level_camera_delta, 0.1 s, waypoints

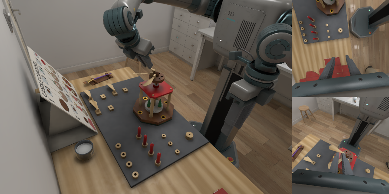R 28 355 666, 38 78 50, 80 0 -60, 13. L 282 389 366, -1 100 -1, 85 1 53, 45. Base. Camera 622, 4 62 78, 100 -6 0

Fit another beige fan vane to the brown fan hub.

R473502518500526500500 L501508501500500500500 B500500500
